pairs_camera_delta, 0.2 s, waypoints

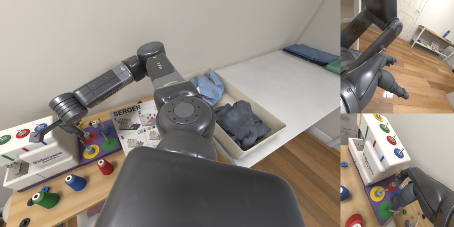R -390 81 559, -1 64 77, -88 -37 29, 44, tips 15 17 124, 23 76 125, 7 77 126, -10 40 64, -21 39 59. L -8 896 386, 65 76 -3, -69 56 -46, 96, tips 15 12 123, 21 -106 124, 4 -106 125, -13 -107 122, -28 -104 102. Base. Head -77 49. Camera 1432, 1 -66 -75

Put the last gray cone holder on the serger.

R: position x=+32 y=-68 z=-23 rotation rx=-0.1 ry=-11.9 rz=-13.3 grip=+1 thumb thumb_x=+0 thumb_y=+0 thumb_z=+0 index index_x=+1 index_y=+0 index_z=+0 middle middle_x=+0 middle_y=+0 middle_z=+0 ring ring_x=+0 ring_y=+0 ring_z=+1 little little_x=+0 little_y=+0 little_z=+0 | L: position x=+1 y=+0 z=+0 rotation rx=+0.1 ry=-0.7 rz=-0.1 | base forward=+0 left=+0 turn_left=+0.0 | head pan=+0.2 tilt=-0.1
